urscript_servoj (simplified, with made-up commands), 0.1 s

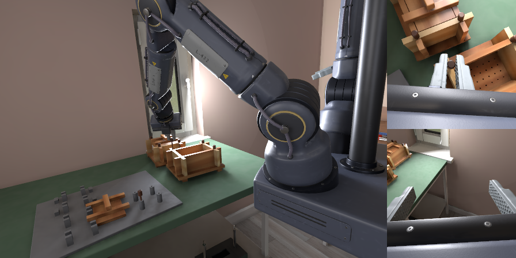R joints 89 -17 -8 128 62 91 40, 233 -409 344, 91 21 -36, 25 -96 8, 110. L joints 19 35 16 102 7 18 118, 563 171 148, 45 -43 -79, -69 -73 1, 11. Torso joints 501. Base. Camera -144 626 376, 75 -61 -24, -64 -76 -8
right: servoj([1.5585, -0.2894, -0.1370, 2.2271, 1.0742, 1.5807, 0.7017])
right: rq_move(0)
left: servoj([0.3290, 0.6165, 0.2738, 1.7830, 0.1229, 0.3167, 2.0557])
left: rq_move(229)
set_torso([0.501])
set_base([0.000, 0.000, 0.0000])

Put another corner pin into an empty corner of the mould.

left: servoj([0.3471, 0.6549, 0.2783, 1.7872, 0.1235, 0.2836, 2.0326])
left: rq_move(255)
